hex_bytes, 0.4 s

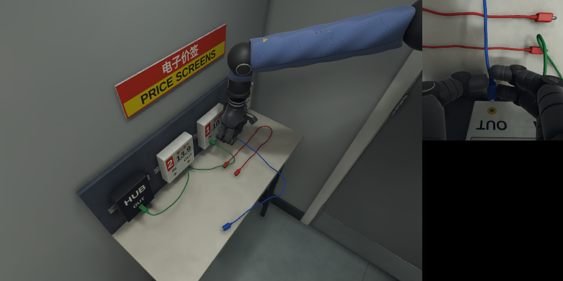R 82 707 644, -2 100 1, -64 -1 -77, 4, tips 0 -17 158, 15 5 160, -15 15 161. Camera 1597, 0 75 67, 100 0 0

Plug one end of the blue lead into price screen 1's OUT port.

7F28058018047FC81BFFF8007F780D80080C80C80080A80C
